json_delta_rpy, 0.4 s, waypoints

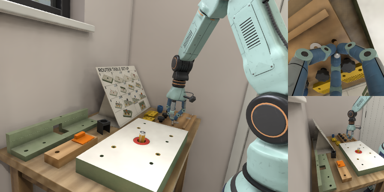R 254 -300 41, 1 0 -100, 91 41 1, 4, tips 0 -8 146, 9 5 146, -10 5 146. Base. Camera 166 481 312, 29 -93 -23, -94 -32 10

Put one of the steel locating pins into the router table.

{"arm": {"position": {"x": 56.6, "y": 50.9, "z": 40.0}, "rotation": {"roll": 0.0, "pitch": 0.1, "yaw": 0.9}, "grip": 0.00, "thumb": {"thumb_x": 0.0, "thumb_y": 13.2, "thumb_z": -7.4}, "index": {"index_x": -16.6, "index_y": -9.1, "index_z": -11.2}, "middle": {"middle_x": 17.1, "middle_y": -9.8, "middle_z": -11.6}}, "base": {"forward": 0.2, "left": 0.3, "turn_left": 0.0}}
